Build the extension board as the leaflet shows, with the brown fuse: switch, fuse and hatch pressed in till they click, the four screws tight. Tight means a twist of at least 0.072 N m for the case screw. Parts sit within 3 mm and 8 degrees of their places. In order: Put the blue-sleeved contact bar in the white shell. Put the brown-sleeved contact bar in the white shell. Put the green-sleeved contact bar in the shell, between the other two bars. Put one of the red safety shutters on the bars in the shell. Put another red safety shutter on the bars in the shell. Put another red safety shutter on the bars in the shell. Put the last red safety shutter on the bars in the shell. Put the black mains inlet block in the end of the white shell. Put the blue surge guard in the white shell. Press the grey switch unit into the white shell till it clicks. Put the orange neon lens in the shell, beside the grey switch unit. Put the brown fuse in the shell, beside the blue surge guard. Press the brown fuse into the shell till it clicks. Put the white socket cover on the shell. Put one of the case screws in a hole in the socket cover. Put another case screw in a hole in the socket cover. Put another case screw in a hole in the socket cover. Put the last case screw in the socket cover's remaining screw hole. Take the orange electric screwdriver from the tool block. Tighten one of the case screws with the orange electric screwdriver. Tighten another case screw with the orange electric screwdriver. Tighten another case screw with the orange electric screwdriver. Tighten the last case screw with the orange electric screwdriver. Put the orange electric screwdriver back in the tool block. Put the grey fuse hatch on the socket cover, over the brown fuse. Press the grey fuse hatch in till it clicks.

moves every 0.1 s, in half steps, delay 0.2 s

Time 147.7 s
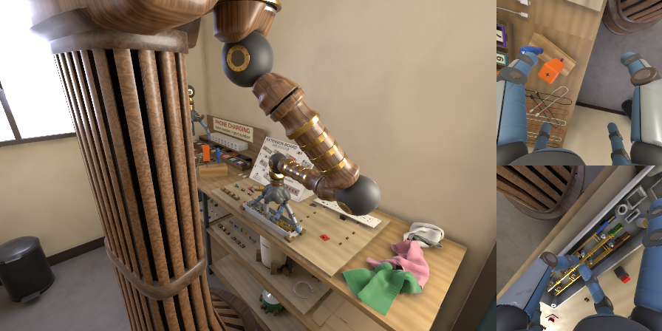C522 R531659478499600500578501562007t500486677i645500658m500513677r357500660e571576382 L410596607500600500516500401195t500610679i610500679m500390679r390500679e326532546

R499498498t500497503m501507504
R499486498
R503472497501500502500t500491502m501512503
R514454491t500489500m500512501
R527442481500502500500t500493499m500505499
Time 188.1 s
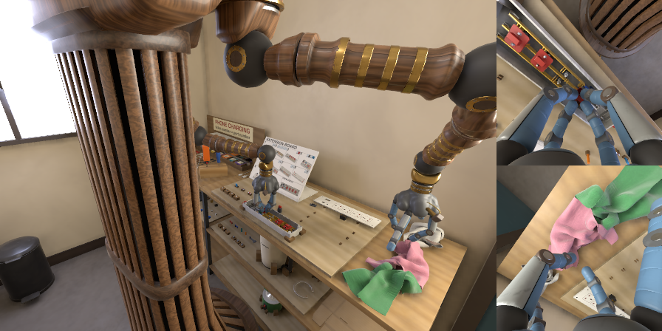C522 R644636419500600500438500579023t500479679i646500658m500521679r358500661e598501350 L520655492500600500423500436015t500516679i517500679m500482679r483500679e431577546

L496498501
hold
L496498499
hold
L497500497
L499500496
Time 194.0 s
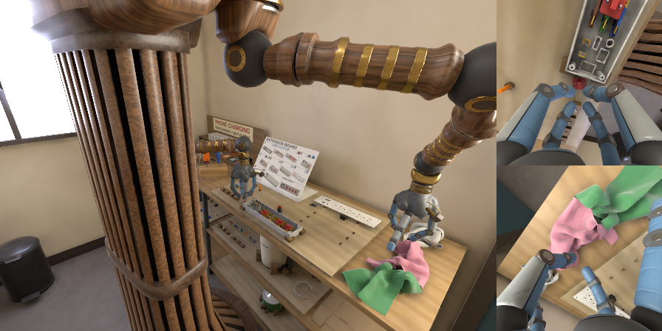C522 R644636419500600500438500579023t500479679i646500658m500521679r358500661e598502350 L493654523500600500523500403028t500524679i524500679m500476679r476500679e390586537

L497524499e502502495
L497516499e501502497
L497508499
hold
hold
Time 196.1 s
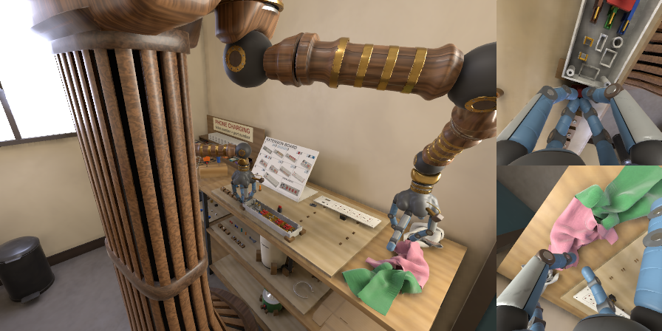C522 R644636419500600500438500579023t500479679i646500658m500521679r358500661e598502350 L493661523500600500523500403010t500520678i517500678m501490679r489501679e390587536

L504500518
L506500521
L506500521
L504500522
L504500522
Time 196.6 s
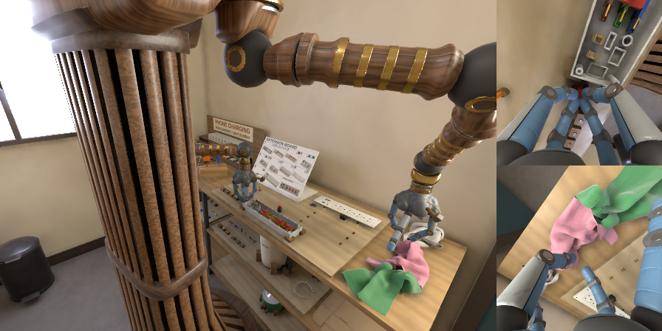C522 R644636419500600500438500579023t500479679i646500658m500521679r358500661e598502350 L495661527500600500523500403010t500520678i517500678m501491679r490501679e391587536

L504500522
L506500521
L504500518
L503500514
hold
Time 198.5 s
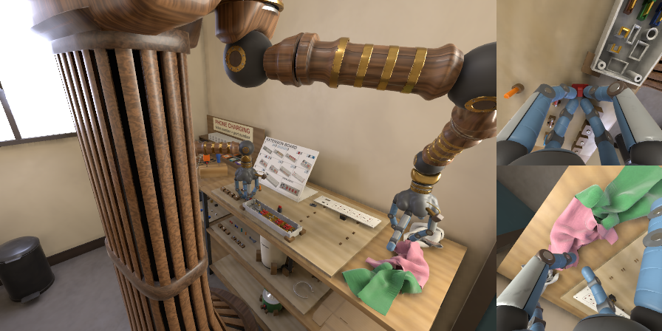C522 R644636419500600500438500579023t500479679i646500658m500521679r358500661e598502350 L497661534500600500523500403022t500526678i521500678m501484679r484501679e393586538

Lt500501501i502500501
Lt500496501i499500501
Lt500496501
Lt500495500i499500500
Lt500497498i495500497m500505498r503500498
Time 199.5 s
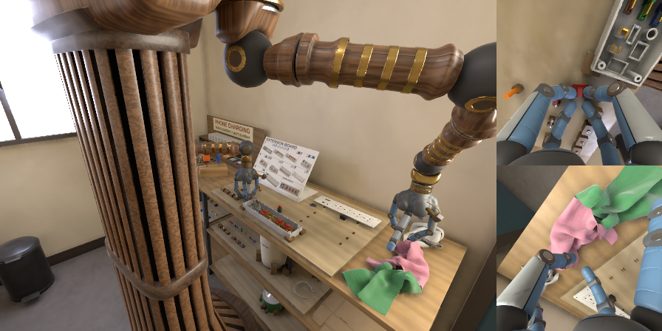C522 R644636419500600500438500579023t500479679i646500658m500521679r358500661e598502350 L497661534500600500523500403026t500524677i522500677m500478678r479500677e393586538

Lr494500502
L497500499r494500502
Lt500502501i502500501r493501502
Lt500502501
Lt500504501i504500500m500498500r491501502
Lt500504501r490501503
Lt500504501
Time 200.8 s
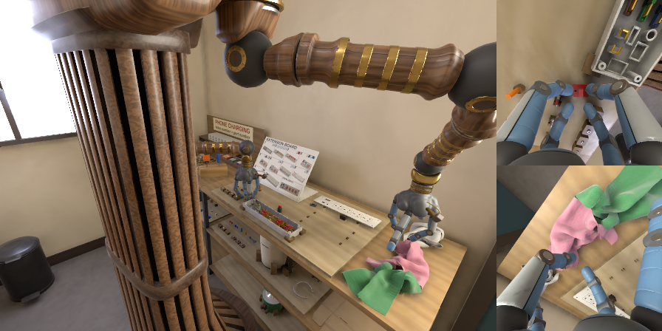C522 R644636419500600500438500579023t500479679i646500658m500521679r358500661e598502350 L498661534500600500523500403041t500532679i529500679m500471679r474499677e393586538

L496470499499510498500t500494500i495500500m500505500r501501502e501486519
L496470499499530498500t500494500r506500500e505474537
L498476501500548500500t500494500i495500500m500505500r511499498e511466547
L502480499500560500500t500497499i497500499m500503499r508500497e515462552
L503484497498564501500t500496498i495500498m500505498r507500497e519458553
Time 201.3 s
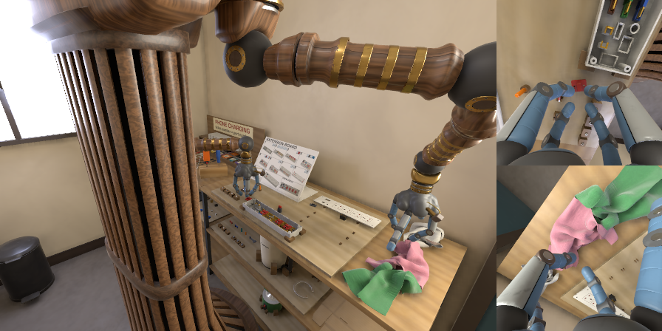C522 R644636419500600500438500579023t500479679i646500658m500521679r358500661e598501350 L497656534500600500512500401033t500527679i526500679m500474679r470500681e393583542

L508490493498564501500t500499500i499500500m500501500r502500500e525458551
L510496492499554498500
L506500493499538498500r499500501
L502500495498522501500
L501500497500510500500
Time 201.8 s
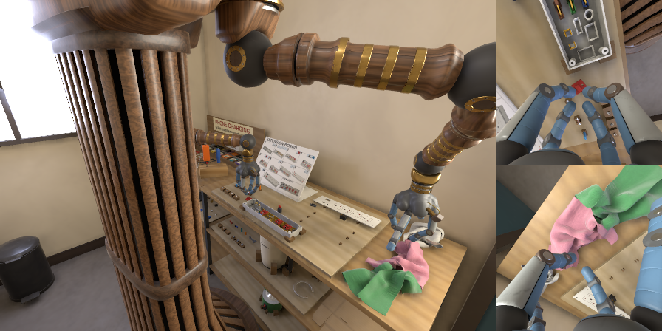C522 R644636419500600500438500579023t500479679i646500658m500521679r358500661e598502350 L500653533500600500454500411026t500523679i522500678m500477679r477500679e398572555

hold
hold
L496512499498502501500
L497526497498504501500
L497532497
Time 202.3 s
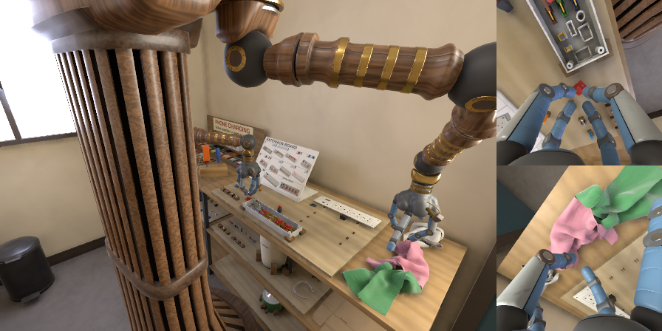C522 R644636419500600500438500579023t500479679i646500658m500521679r358500661e598502350 L500653532500600500447500415026t500523679i523500679m500477679r478500679e399571557

L497530499
L498524501
L498516501501502497500
hold
L496502499
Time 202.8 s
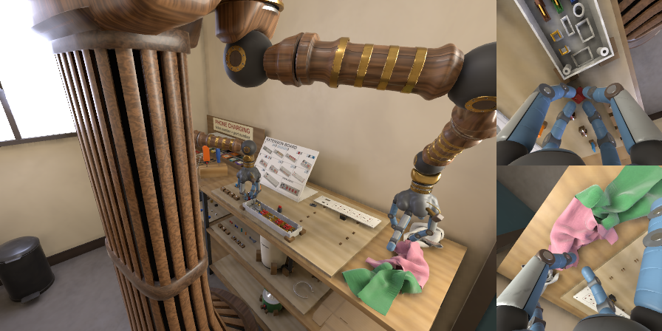C522 R644636419500600500438500579023t500479679i646500658m500521679r358500661e598502350 L500661532499600499446499416026t500523679i523500679m500477679r478500679e400573555

hold
Lt500494500i496500500m500505500r505500500
hold
Lt500494500i495500500m500505500r505500500
Lt500494500i495500500m500506500r506500500
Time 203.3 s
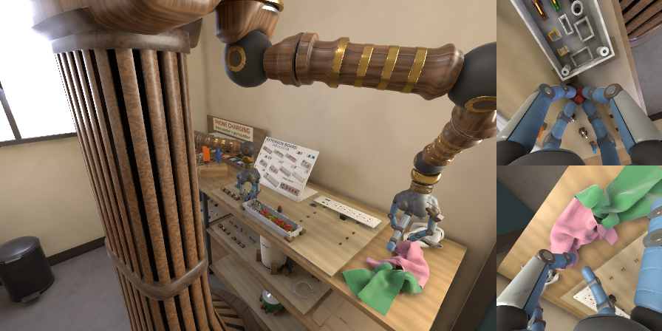C522 R644636419500600500438500579023t500479679i646500658m500521679r358500661e598502350 L500662532500600500445500416022t500520679i521500679m500479679r479500679e399573555

Lt500494500i495500500m500505500r506500500
Lt500496500i499500500m500500499r501500500
Lt500496497i495500497m500506496r505500496
Lt500495496i493500496m500508495r507500495
hold
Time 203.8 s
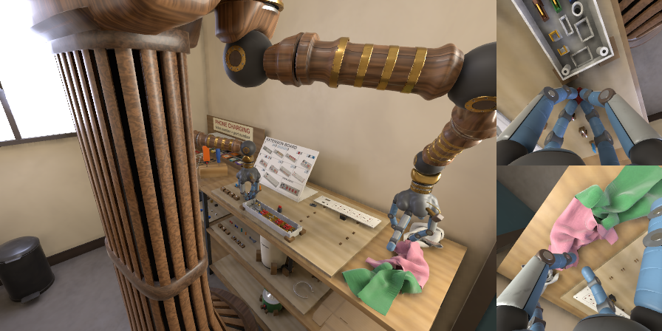C522 R644636419500600500438500579023t500479679i646500658m500521679r358500661e598502350 L500661532500600500445500416014t500515681i518500680m500481680r483500681e399573555

Lt500495497
L498498501
L498494501
L497486499e507492508
L497476499
L497472499
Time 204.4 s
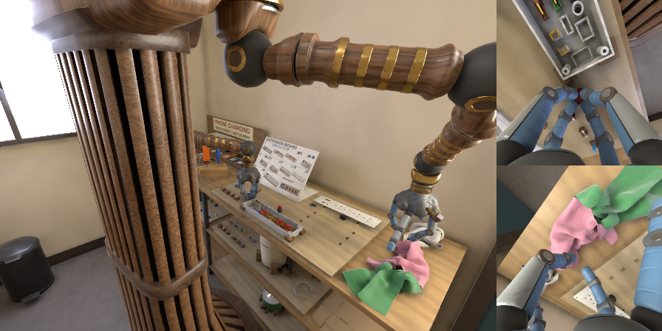C522 R644636419500600500438500579023t500479679i646500658m500521679r358500661e598502350 L500661532500600500445500416015t500515679i517500679m500481679r484500679e399573555

L497476499
L498482501
L498490501
hold
hold
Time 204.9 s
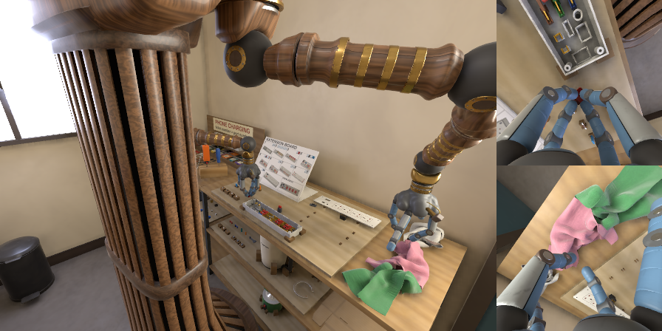C522 R644636419500600500438500579023t500479679i646500658m500521679r358500661e598502350 L500655532500600500445500416015t500515679i517500679m500481679r484500679e399571557

L501480496
L505464485500504500500
L518462462500508500500
L533468433500512500500e559502500
L542480417501514502500e576508491
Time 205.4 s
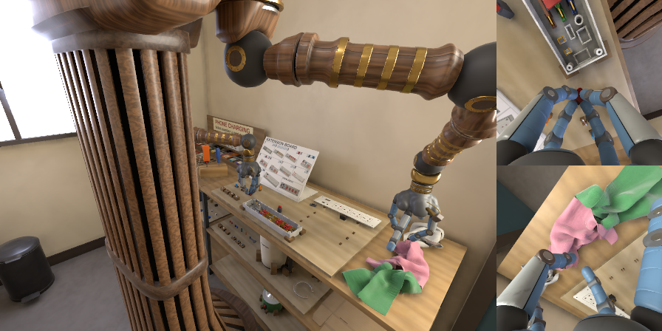C522 R644636419500600500438500579023t500479679i646500658m500521679r358500661e598502350 L501651531500600500444500417015t500515679i517500679m500481679r484500679e400570558

L546492411500514500500e578514480
L546502411500514500500e577516472
L544504411500514500500e578514469
L544506411499514498500e577514466
L544510411499514498500e575514462
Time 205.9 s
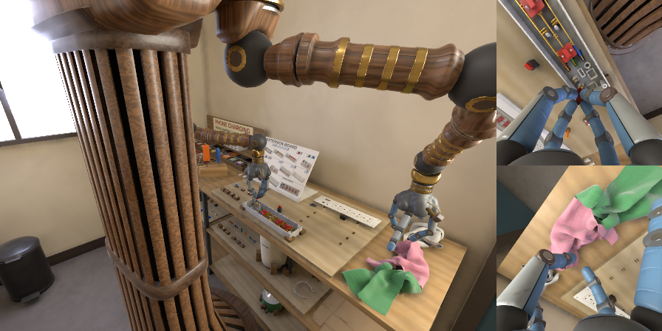C522 R644636419500600500438500579023t500479679i646500658m500521679r358500661e598501350 L513647509499600500434500425015t500515679i517500679m500481679r484500679e418573554

L543514414499514498500e573510461
L539516422499514498500e567508461
L527518445e544508469
L512520470
L504514488499502496500
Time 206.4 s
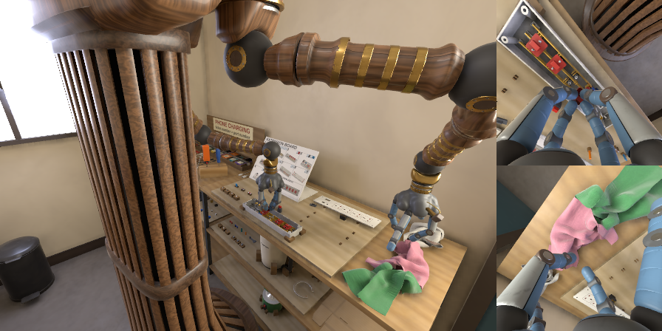C522 R644636419500600500438500579023t500479679i646500658m500521679r358500661e598501350 L524649488499600500426499433015t500515679i517500679m500481679r484500679e439576544

hold
L498500501
hold
hold
L497506499
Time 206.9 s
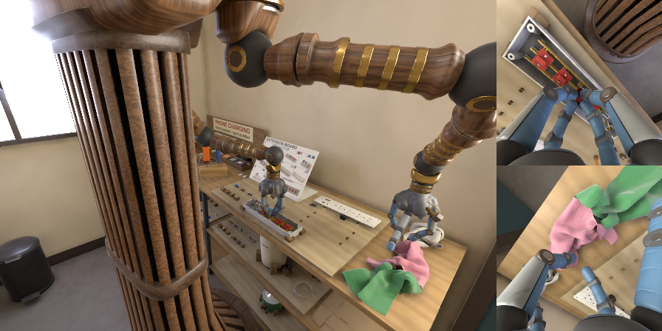C522 R644636419500600500438500579023t500479679i646500658m500521679r358500661e598501350 L528653482500600500424500436015t500515679i517500679m500481679r484500679e441577541

L497512499502498499500
L496512499
L496506499
L498502501
L498500501
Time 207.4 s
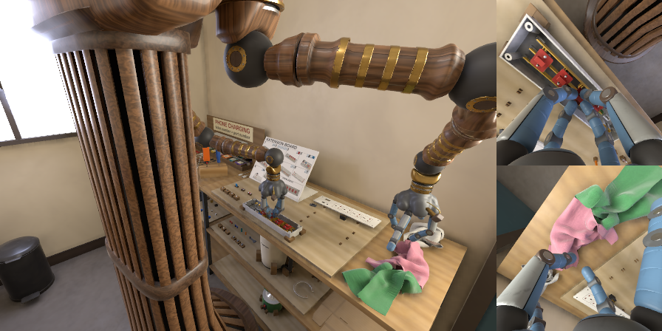C522 R644636419500600500438500579023t500479679i646500658m500521679r358500661e598501350 L528655482500600500424500435015t500516679i517500679m500481679r484500679e441578540

hold
hold
R489500517t500495500m500505500 Lt500496498i495500497m500507497r505500497
R481502535500502500500 Lt500500498i499500498m500503498r501500498
R471504560498502501500 Lt500504499i503500499m500499499r497500499
R461506580498502501500 Lt500506500i504500500m500498499r495500500
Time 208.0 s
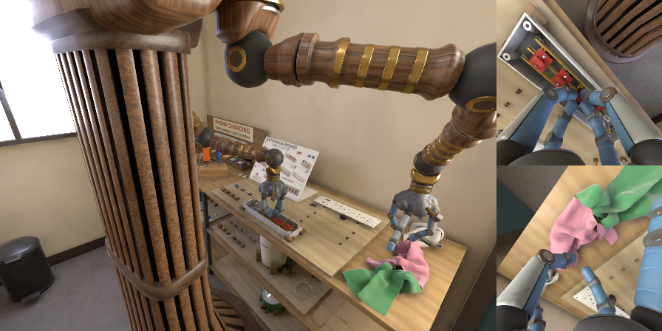C522 R643637420500600500439500579024t500478679i646500658m500521679r358500661e598502350 L528656482500600500424500435015t500516679i517500679m500481680r484500679e441578540

R456508590498502501500e526516565 Lm500497500
R456508590499504503500 L497496499
R456506590 L497482499
R456508589498502501500 L493468505
R456510589498502501500e517522577 L475460526e482486528
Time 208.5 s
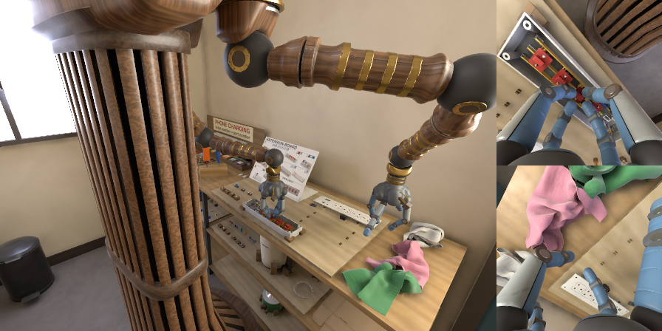C522 R635639438499600499440500580032t500474679i646500658m500526679r358500661e604505364 L528656482500600500424500435022t500521679i521500679m500479679r479500679e441578540

R456510590501504502500e516522579 L455462551e458482543
R457510592 L440470569e437482549
R456512590499502503500 L431478574e426482548
R459518585498502501500 L430486577e423480545
R462526576500502500500 L430490577e422476543
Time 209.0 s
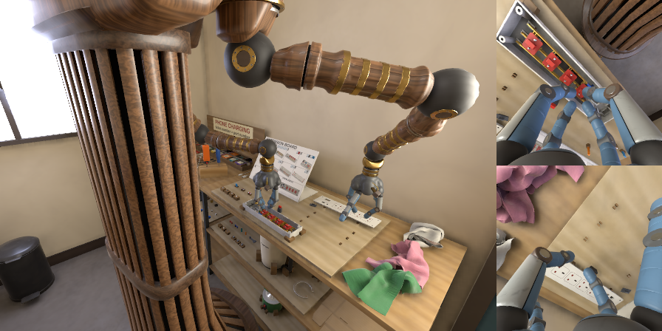C522 R622642466497600498443500582032t500474679i646500658m500526679r358500661e608511383 L520647491501600500424501435023t500522679i521500679m500479679r479500679e431575548

R474528550500502500500 L430490577e423472541
R486524524 L432490576e422468537
R495514508 L430492577
R496504501 L428492577
R496500499 L430492577
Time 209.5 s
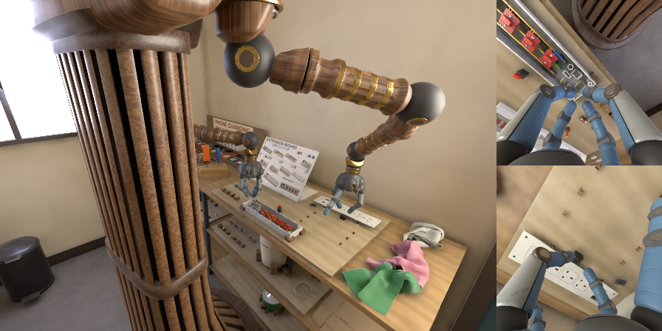C522 R614649482496600496445501583032t500474679i646500658m500526679r358500661e607519400 L501644512501600500424501435023t500522679i521500679m500479679r478500679e408568560

L430494577e423458524
L430494577
L430492577
L430494577
L432494576
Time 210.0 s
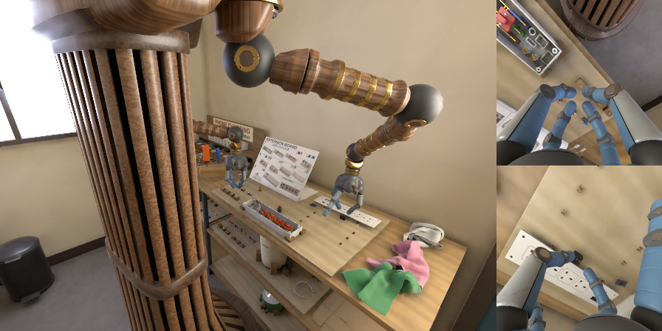C522 R614650483496600497444500583032t500474679i646500658m500526679r358500661e607520400 L484642531501600500424501435023t500522679i521500679m500479679r478500679e384557566

L431494574e434452505
L429494575
L430492577
L432492576
L431492574
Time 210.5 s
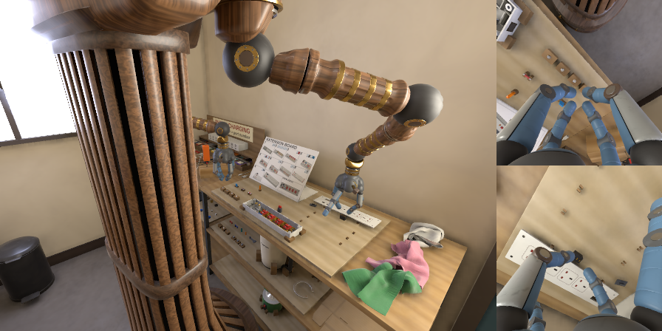C522 R614650483496600497444500583032t500474679i646500658m500526679r358500661e607519400 L466640552501600500424501435023t500522679i521500679m500479679r478500679e362545567

L431494574e453456494
L429494575
L431492572
L431492572
L436492568
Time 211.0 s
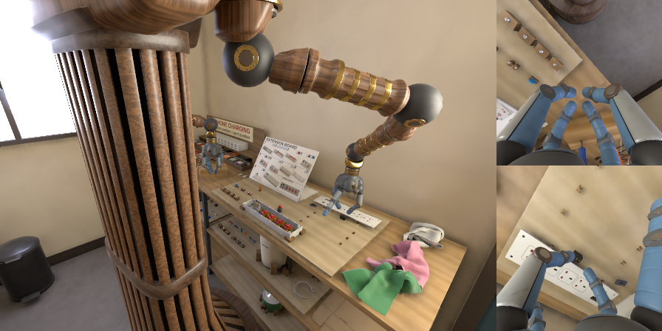C522 R614650483496600497444500583032t500474679i646500658m500526679r358500661e607519400 L445639575501600500424500435023t500522679i521500679m500479679r478500679e346533564

L450492550
L467492531
L482494515501500502500
hold
hold
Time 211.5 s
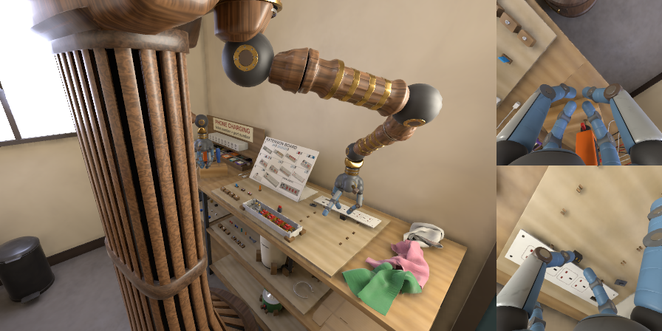C522 R614650483496600497444500583032t500474679i646500658m500526679r358500661e607519400 L430637591501600500424500435023t500522679i521500679m500479679r478500679e338527560

hold
hold
L501498496
R501500497
L501500497
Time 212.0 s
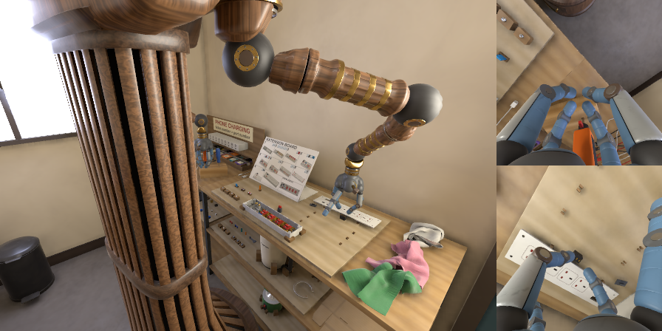C522 R614650483496600497444500583032t500474679i646500658m500526679r358500661e607519400 L429637591500600500424500435023t500522679i521500679m500479679r478500679e338526560

hold
hold
hold
R497504497500490500500
R497514497500480500500
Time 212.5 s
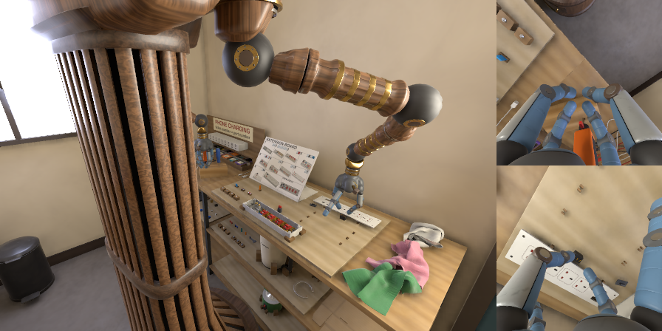C522 R614650483496600497444500583032t500474679i646500658m500526679r358500661e607520400 L429637591500600500424500435023t500522679i521500679m500479679r478500679e338527560

R497526497500480500500
R499534496500486500500
R499532498
R499522498
R499510498
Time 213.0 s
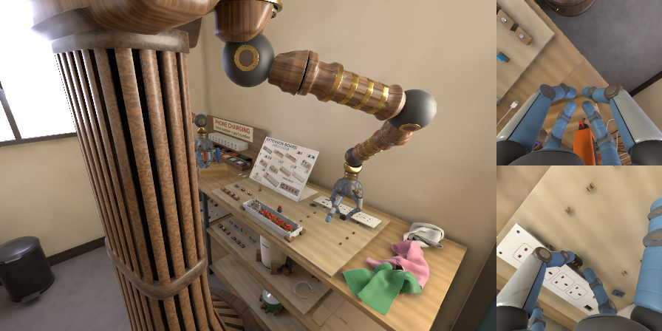C522 R614657482496600496433500575032t500474679i646500658m500526679r358500661e606523402 L429637591500600500424500435023t500522679i521500679m500479679r478500679e338527560

hold
hold
R499498498t500504500m500497500r496500497
Rt500506500m500495500
Rm500495500
Rt500506500m500494500
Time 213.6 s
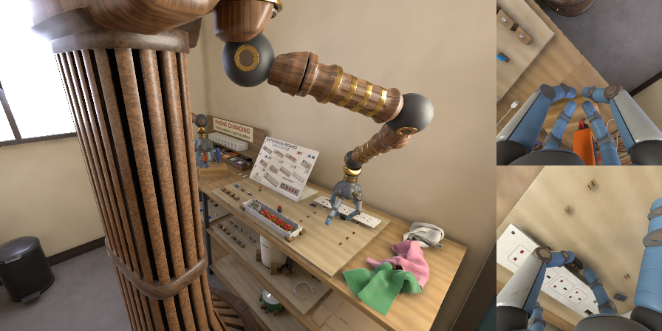C522 R614659483496600496434500575032t500475679i646500658m500526679r357500660e606525402 L429637591500600500424500435023t500522679i521500679m500479679r478500679e338527560

Rt500501499m500499499
Rt500504498i498500502m500495497r502500502
Rt500505497i493500505m500493496r507500506
Ri493500506
R499498498i492500506r507500506
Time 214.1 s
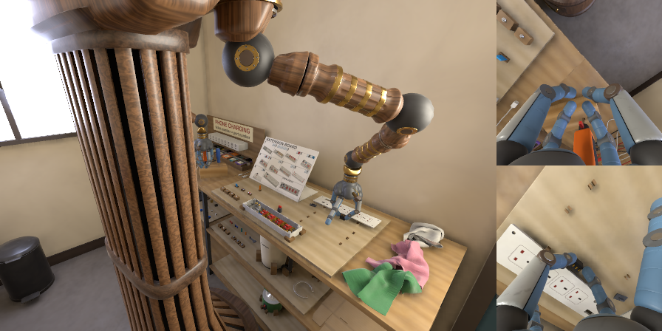C522 R614659483496600496434500575023t500479679i645500658m500522679r354500658e606525402 L429637591500600500424500435023t500522679i521500679m500479679r478500679e338527560

R499494498i492500506r507500505
R499488498i492500506
R499478498i493500505
R499472498i495500503r505500503e506480498
R501474497r506500504e506482500 Le507494506
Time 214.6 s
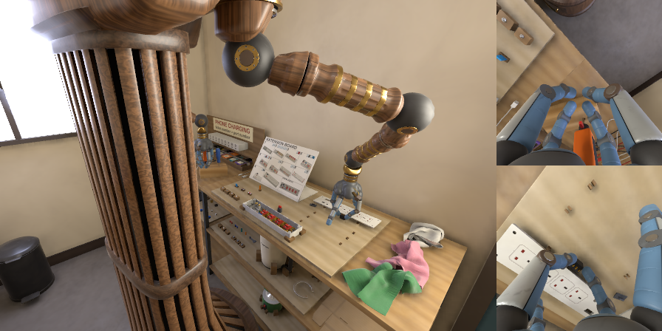C522 R614658483496600496434500575022t500480679i635500666m500521679r364500666e606525402 L429637591500600500424500435023t500522679i521500679m500479679r478500679e338527560

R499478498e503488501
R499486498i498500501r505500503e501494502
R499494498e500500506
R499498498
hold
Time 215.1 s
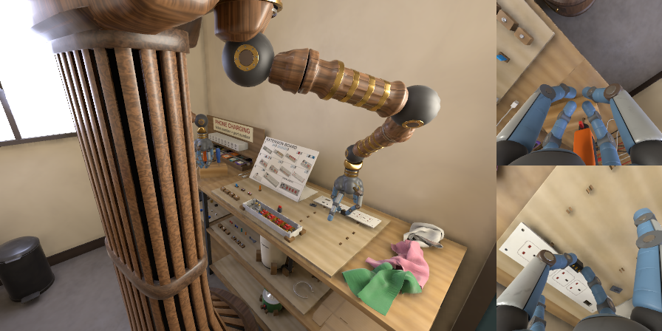C522 R614652483496600496434500575022t500480679i628500671m500521679r372500671e607520401 L429637591500600500424500435023t500522679i521500679m500479679r478500679e338526561

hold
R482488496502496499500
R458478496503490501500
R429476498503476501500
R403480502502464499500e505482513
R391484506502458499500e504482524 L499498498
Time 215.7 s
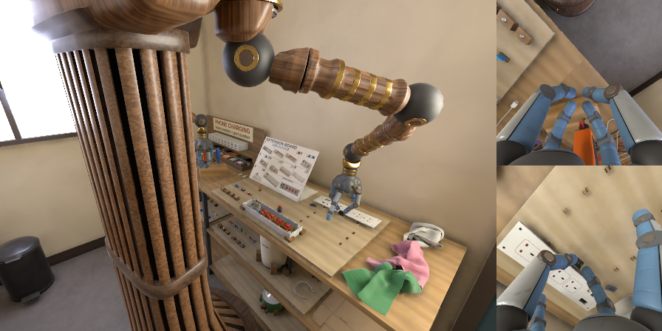C522 R611650482496600497432500573018t500482678i627500671m500520678r374500672e607519399 L430637591500600500424500435023t500522679i521500679m500479679r478500679e338526561

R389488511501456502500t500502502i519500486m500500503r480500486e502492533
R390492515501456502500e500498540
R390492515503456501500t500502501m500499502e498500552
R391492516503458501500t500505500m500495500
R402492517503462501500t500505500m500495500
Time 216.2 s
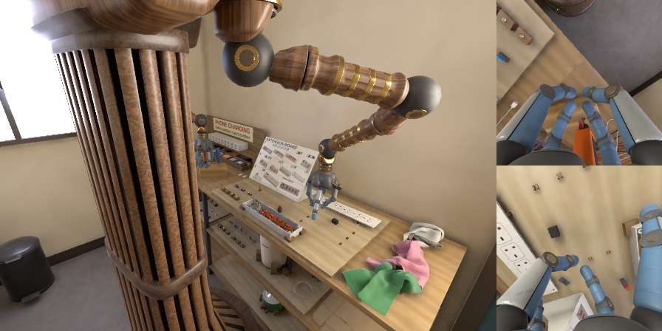C522 R582646485498600498409499541011t500486679i640500662m500516679r360500663e608515405 L429637591500600500424500435023t500522679i521500679m500479679r478500679e338526561

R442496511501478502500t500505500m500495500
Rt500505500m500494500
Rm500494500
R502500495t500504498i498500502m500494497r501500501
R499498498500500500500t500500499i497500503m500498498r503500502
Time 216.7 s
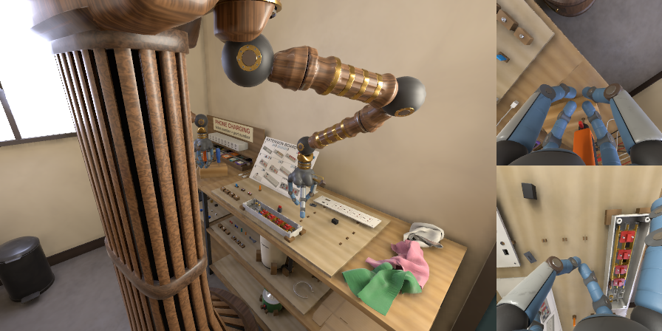C522 R562645488498600498401498515000t500492679i646500658m500510679r354500658e607516415 L429637591500600500424500435023t500522679i521500679m500479679r478500679e338526561

Rt500478507i490500509m500517505r510500508
Rt500442511i479500514m500561510r518500513
Rt500418504i475500516m500581505r526500516
Rt500428495i473500513m500576496r524500513
R501500496t500456491i485500505r519500508
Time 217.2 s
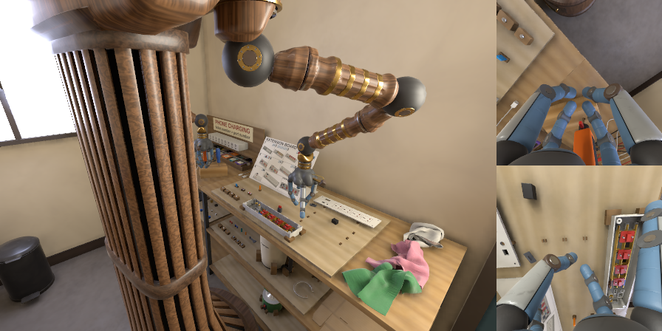C522 R562644488498600498401498515037t500470687i637500665m500526685r363500665e607516415 L429637591500600500424500435023t500522679i521500679m500479679r478500679e338526561

Rt500477493m500527492
Rt500488496m500515495
hold
Rt500496498
Rt500498499
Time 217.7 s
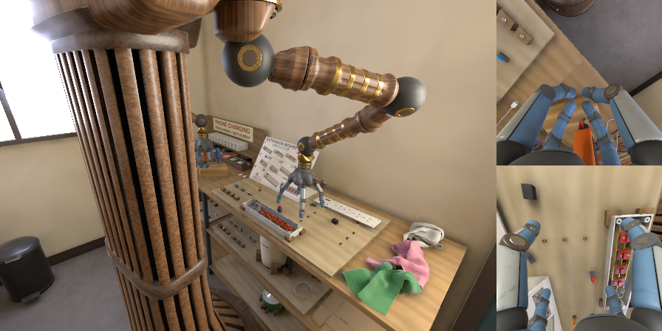C522 R562645488498600498401498515193t500393680i609500679m500605681r390500678e607516415 L429637591500600500424500435023t500522679i521500679m500479679r478500679e338526561

R508500497t500508499i495500500m500496499r506500500
R521500494t500513500i489500500m500490499r512500500
R534502490502502499500t500512500i488500500m500489500r513500500
R543502489502504499500t500509500i488500500m500488500r512500500
R545502488t500506500i488500500m500488500r512500500
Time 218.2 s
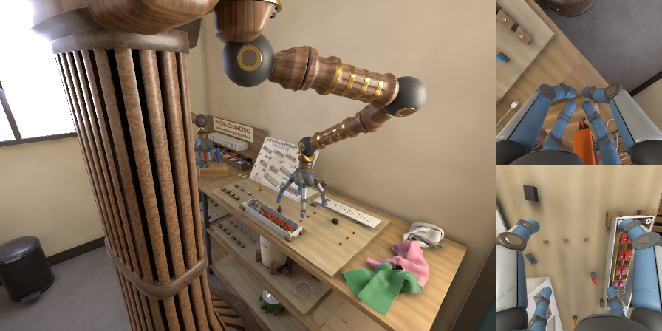C522 R563645488498600498401498515193t500394679i607500679m500607679r394500679e607515414 L429637591500600500424500435023t500522679i521500679m500479679r478500679e338526561

R546502487500504500500t500505500i488500500m500488500r512500500
R546504487t500505500i488500500m500488500r512500500
R545504490501504497500t500507500i488500500m500488500r512500500
R545502490501504497500t500508500i488500500m500488500r513500500
R545502488502504499500t500509500i488500500m500488500r512500500e501494491
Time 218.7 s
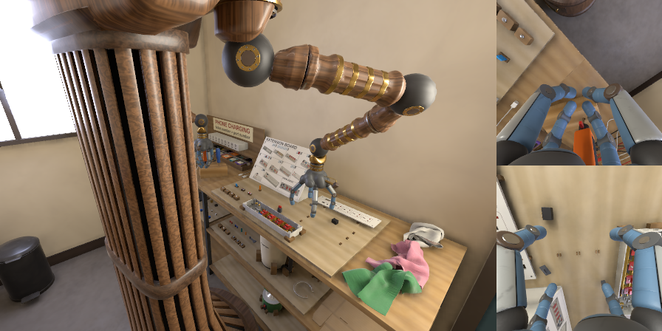C522 R577646485498600499402498519158t500409679i586500679m500586679r415500679e608513408 L429637591500600500424500435023t500522679i521500679m500479679r478500679e338526561

R545502488500504500500t500509500i488500500m500488500r512500500
R545502488500504500500t500509500i488500500m500488500r512500500
R545502490501504497500t500509500i488500500m500488500r512500500
R545504490501504497500t500509500i488500500m500488500r512500500
R545504490t500511500i488500500m500488500r512500500
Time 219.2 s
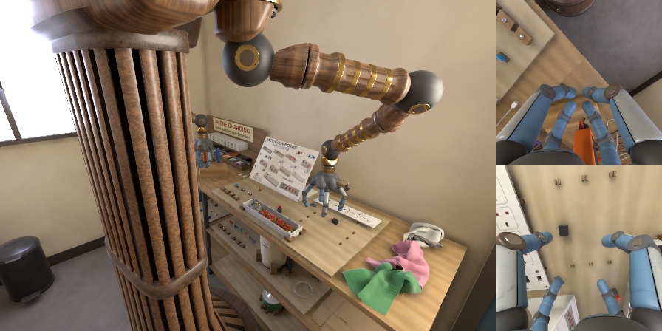C522 R589647483498600499403499522127t500422679i568500679m500568679r433500679e609512404 L429637591500600500424500435023t500522679i521500679m500479679r478500679e338526561

R545504488502504499500t500512500i488500500m500488500r512500500
R545504488t500512500i488500500m500488500r512500500e501500496
R543506489500504500500t500512500i488500500m500488500r512500500e499508496
R540510492499504498500t500512500i488500500m500488500r512500500e494530483
R531516491t500512500i494500500m500489500r505500500e491540482
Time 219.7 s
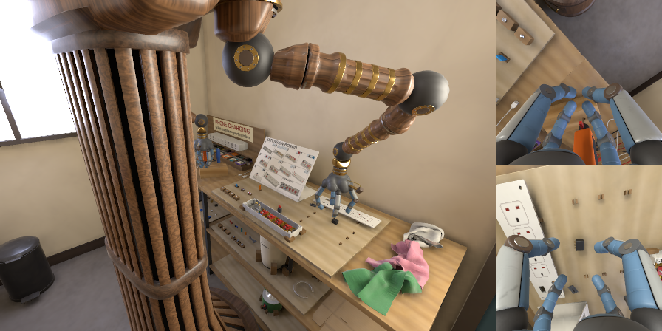C522 R602648481499600500403499526093t500439679i550500679m500551679r451500679e609512400 L430637591500600500424500435023t500522679i521500679m500479679r478500679e338526561

R519514493t500512500i494500500m500495500r505500500e493528488
R511508496t500512500i496500500m500496500r503500500e497512497
Rt500502499i495500499m500496499r505500499
Rt500502499i492500498m500492498r508500498
Rt500504500i499500500m500499500r501500500
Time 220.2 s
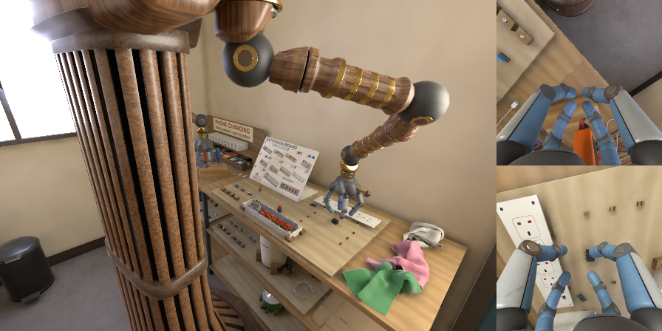C522 R609652479500600500404500528061t500458679i539500679m500538679r462500679e608518396 L430637591500600500424500435023t500522679i521500679m500479679r478500679e338526561

Rt500505499i497500499m500497499r502500499
Rt500505499i497500499m500497499r502500499
R499506498500498500500t500501501i503500501m500503501r497500501
R497518499500492500500t500500501
R496530501500490500500i504500501
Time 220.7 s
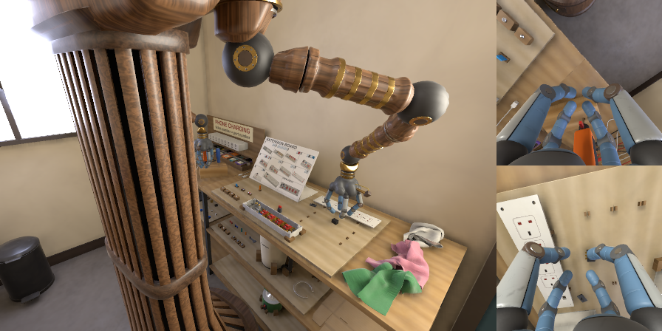C522 R609652479500600500404500527050t500463678i533500678m500533678r467500677e608518396 L430637591500600500424500435023t500522679i521500679m500479679r478500679e338526561

R496536499502492499500
R497534497
R499524498
R499514498
hold
